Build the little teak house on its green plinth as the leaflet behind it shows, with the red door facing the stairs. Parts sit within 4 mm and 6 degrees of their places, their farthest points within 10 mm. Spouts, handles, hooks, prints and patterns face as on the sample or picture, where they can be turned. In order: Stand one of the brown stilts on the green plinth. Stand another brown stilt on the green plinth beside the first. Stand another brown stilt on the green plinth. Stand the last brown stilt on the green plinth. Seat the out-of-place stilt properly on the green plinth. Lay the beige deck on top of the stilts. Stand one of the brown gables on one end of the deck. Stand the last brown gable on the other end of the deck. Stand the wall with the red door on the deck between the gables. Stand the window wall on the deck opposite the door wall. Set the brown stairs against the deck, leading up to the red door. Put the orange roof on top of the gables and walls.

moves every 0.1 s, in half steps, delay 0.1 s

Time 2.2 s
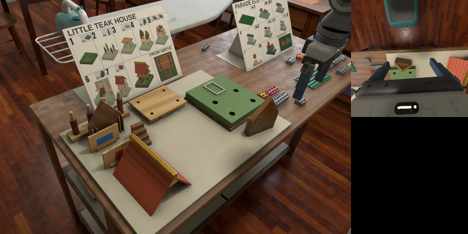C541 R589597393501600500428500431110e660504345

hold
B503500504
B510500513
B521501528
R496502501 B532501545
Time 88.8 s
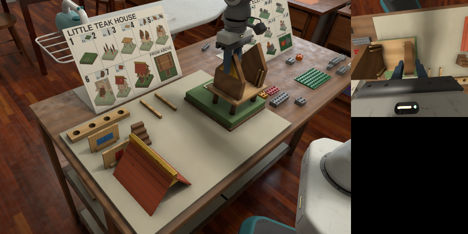C541 R549613439508599491424500434032e603510388

R500438500
R500418500
R498410498
R493418493500496500500
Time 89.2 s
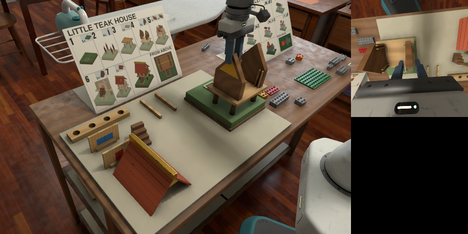C541 R549602439508599491424500434032e606508385

R475448481500486500500
R455478470500476500490
R438510458500468502500
R429528451499462504500
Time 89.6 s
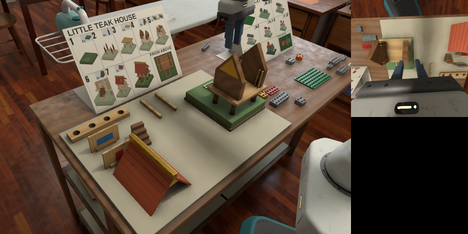C541 R544591435508599492430500428031e607507382

R424538446499460504500
R422540446501458504500
R422540448501458504500
R424538448499460504500
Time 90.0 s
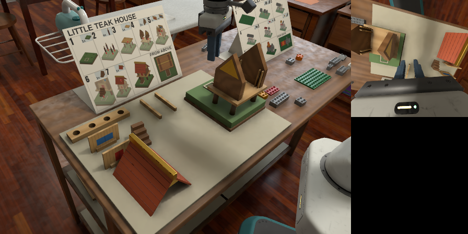C541 R529597425508599494453499412022e599509382

R424538446499460504500
R422538446501460504500
R424538446501458504500
R422536448501460504500
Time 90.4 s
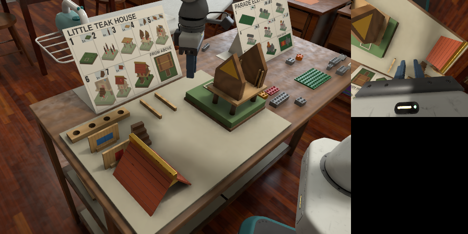C541 R516604416508600496476498403022e589513382

R424538448499460504500
R424538446499460504500
R424538446499458506500
R422536446501458506500
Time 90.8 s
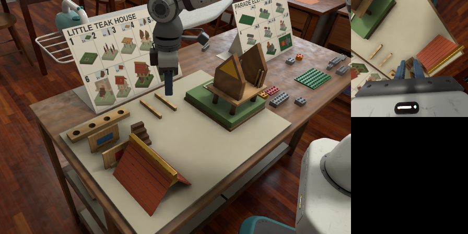C541 R499613404506600498508497400022e577518381

R422536446501460504500
R422538446501460504500
R424538448499460504500
R424538448499460504500
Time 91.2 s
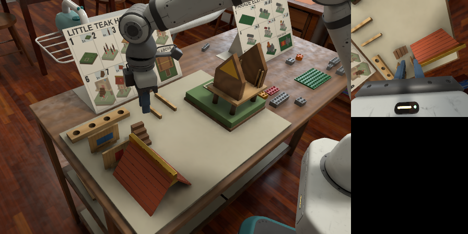C541 R483620393504600499536498407022e565526378

R428540449501462504500
R433544453501464504500
R453552466501474504500
R471558480499484504500
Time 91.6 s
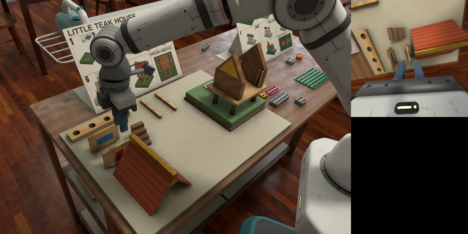C541 R470628384502600500557499418022e553536374

R487554492
R495542497
R500524500500500500500
hold
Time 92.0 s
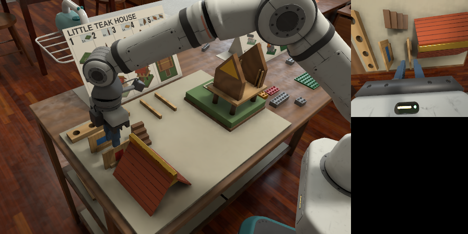C541 R464638381501600499566499425022e548542373

hold
hold
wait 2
R502506500
R502516500
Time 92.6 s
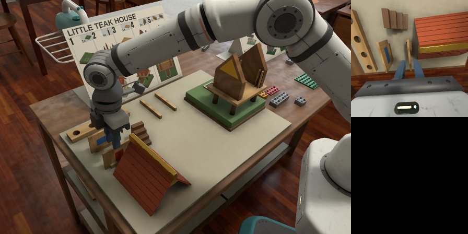C541 R464641381501600499566499425022e547543373

R502532500
R500542500
R500540500
R500528500
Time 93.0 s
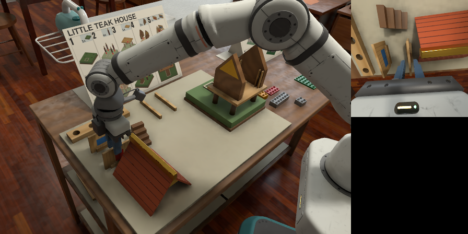C541 R464647381501600499566499425022e546545374

R500512500
hold
hold
R500500500500500500478
hold
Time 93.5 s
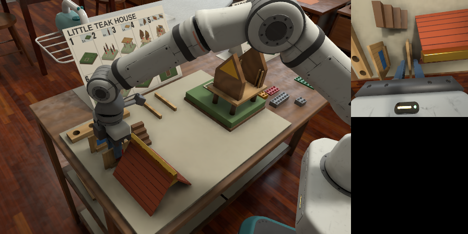C541 R464650381501600499566499425022e545546374

hold
hold
hold
hold
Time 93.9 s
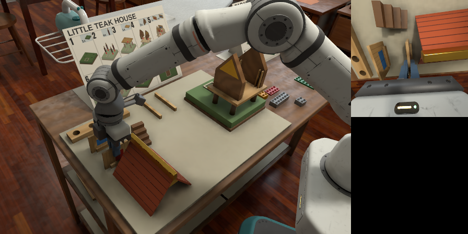C541 R464650381501600499566499425005e545546374

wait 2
R502484500
R502466500
R509442507
R517430518
R538432539
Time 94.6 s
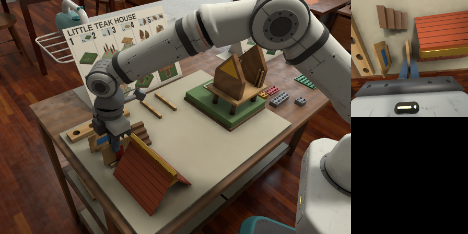C541 R464646381501600499566499425005e547543374

R556442557
R570450571
R573452577
R574456581
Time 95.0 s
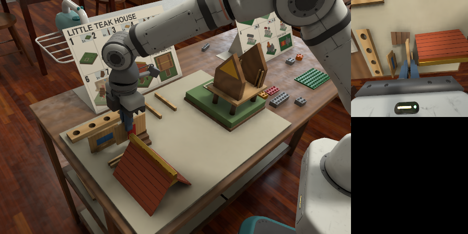C541 R475632391500600499566499425005e557533378

R574456583
R574456583
R574456583
R572456583
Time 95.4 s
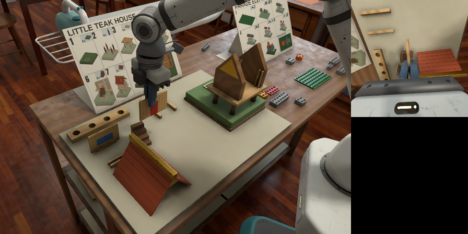C541 R490623407500600499566499425005e569524383

R572456583
R576456580
R578456580
R579454576502498500500
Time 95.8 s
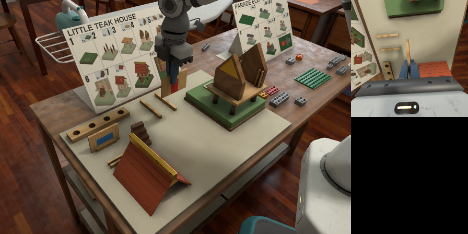C541 R502615422500600499566499425005e581518388

R581454574
R584456569
R586456567
R589456562
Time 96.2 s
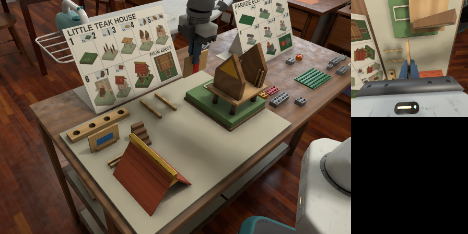C541 R521605439500600499566500425005e592513390

R595456558
R596460549
R591468542
R573490532
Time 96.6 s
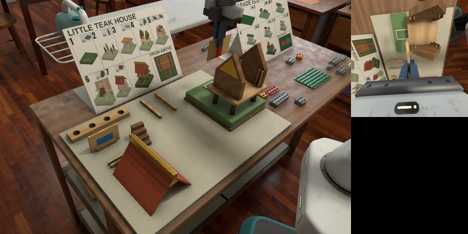C541 R537598449500600499566500425005e603510389

R552514523
R526532513
R508534503
R500522500
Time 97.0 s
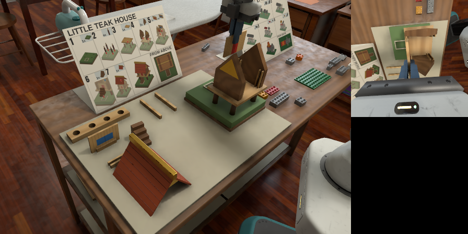C541 R551598455500600499566499425005e607509389

hold
hold
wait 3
R500500500
hold
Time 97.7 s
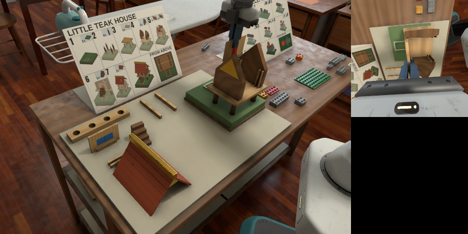C541 R551601455500600499566499425005e606509389

hold
R500506500
R500514500
R502520500
R502520500
R502518500
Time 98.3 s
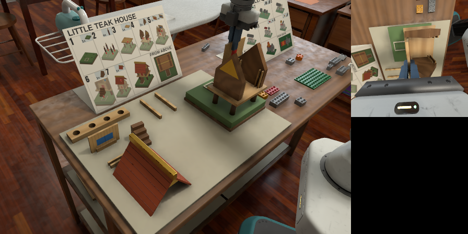C541 R551603455500600499566499425005e606509390

R500516500
R500512500
R500510500
R500510500
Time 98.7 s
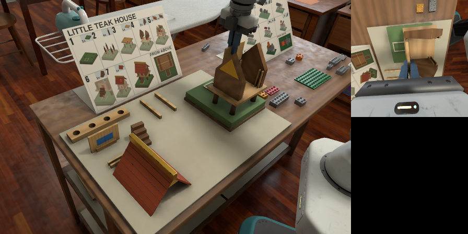C541 R551606455500600499566499425005e605510391

R500512500
hold
hold
hold
